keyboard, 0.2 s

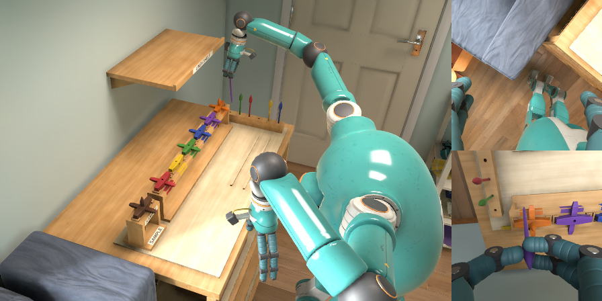R 52 788 1608, -15 99 2, -35 -4 -94, 2, tips 0 -12 129, 12 4 129, -12 10 131. L 110 771 683, 0 100 0, -23 0 97, 126, tips 0 75 145, 12 -74 147, -12 -74 147. Base. Camera 1063, 3 59 81, 100 -4 0

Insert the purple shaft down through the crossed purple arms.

R> a31 r2 s44 k1 l1 x2 thumb 0 0 -1 index 0 -1 0 middle 0 -2 -1
